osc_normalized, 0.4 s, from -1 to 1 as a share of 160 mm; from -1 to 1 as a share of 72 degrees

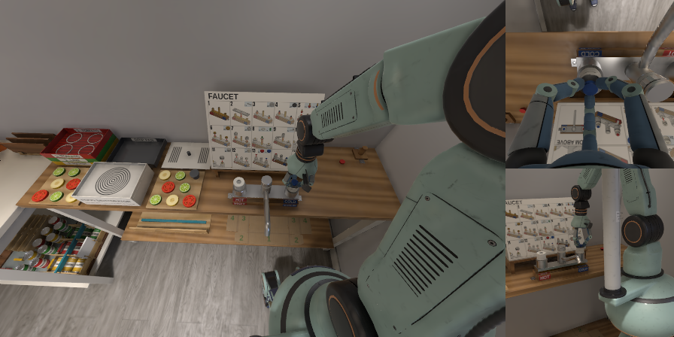R 342 12 138, -1 0 -100, 63 78 0, 21, tips 0 -17 147, 16 10 146, -16 9 146. Base. Camera 42 202 689, 56 -7 -82, -12 -99 0

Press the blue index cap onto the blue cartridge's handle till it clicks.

[0.000, 0.000, 0.000, 0.000, 0.000, 0.000, 0.47, 0.000, -0.061, -0.006, 0.052, 0.030, 0.000, -0.057, 0.030, -0.002, 0.000, 0.000, 0.000]
